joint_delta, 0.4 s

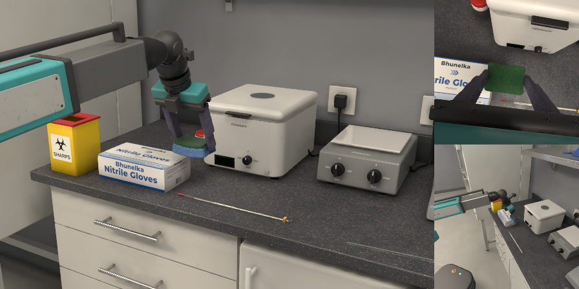R joints 51 96 165 3 -72 -6, 554 -608 120, 29 -29 -91, -71 -71 0, 84. Torso joints 668. Camera -605 -343 510, 91 -25 -32, -27 -96 0

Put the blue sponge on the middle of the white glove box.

R419503480468498583499
